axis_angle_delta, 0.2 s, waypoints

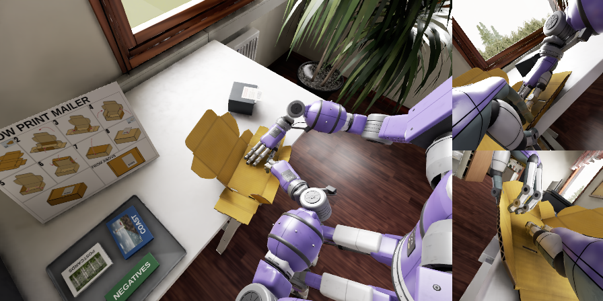R 433 -200 702, 6 28 -96, 31 91 28, 30, tips 55 104 74, 26 143 97, 3 153 102, -18 144 99. L 362 -116 766, 24 -26 -94, -79 50 -34, 12, tips 18 -35 121, 21 -59 123, 4 -65 123, -13 -68 121. Base. Camera 380 273 1464, 23 -47 -85, -88 -48 3

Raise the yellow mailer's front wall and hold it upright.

right position: -0.3 -0.2 -1.2; rotation: -0.81 0.58 0.06 3.8; gripper: 1.5; thumb: 0.0 0.0 0.0; index: 0.1 0.0 0.0; middle: 0.0 -2.0 1.7; ring: 0.1 -0.3 0.2
left position: 0.9 0.3 0.2; rotation: 0.37 0.41 0.84 16.4; gripper: 3.8; thumb: -0.5 1.9 0.4; index: 0.0 -1.1 0.2; middle: -0.1 -0.6 0.2; ring: 0.0 -0.2 0.0
base: 0.0 0.0 0.0
